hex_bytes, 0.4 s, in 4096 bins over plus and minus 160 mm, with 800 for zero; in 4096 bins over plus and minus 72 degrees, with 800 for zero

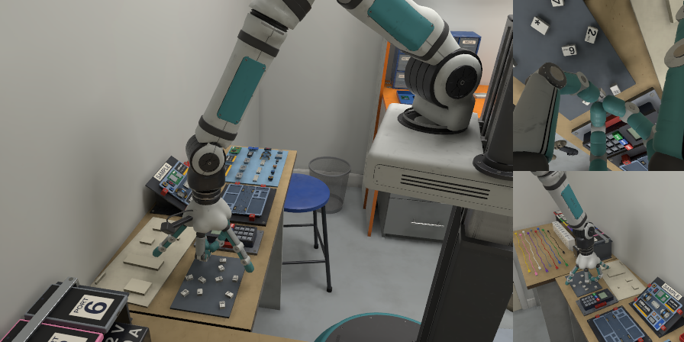R -112 596 717, -4 100 1, 18 -1 98, 9, tips 0 -12 132, 107 -35 134, 8 10 133, -7 10 133, -102 -33 138. Base. Camera 637, 0 47 88, 100 0 0

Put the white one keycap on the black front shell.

7409B37BF80C7DE41AFFF8008008007F580D80980080080080080080081580180D800800800
